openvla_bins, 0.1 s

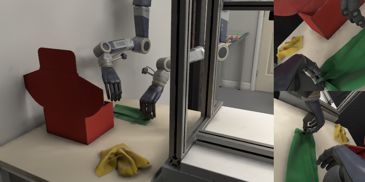R -102 26 1312, 2 94 34, 42 30 -86, 39, tips 15 20 124, 21 74 126, 4 74 125, -13 74 122, -27 76 110. L 50 107 1229, 5 93 36, 67 -30 68, 0, tips 16 -41 123, 21 -56 125, 4 -56 125, -13 -52 122, -27 -54 110. Base. Camera 549, -3 -94 -34

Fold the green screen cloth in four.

128 128 128 128 128 128 105 128 128 128 128 128 128 128 128 128 128 128 128 128 128 128 127 129 126 130 128 126 0 128 128 128 128 128 128 128 128 128 128 128 128 128 128 128 128 128 128
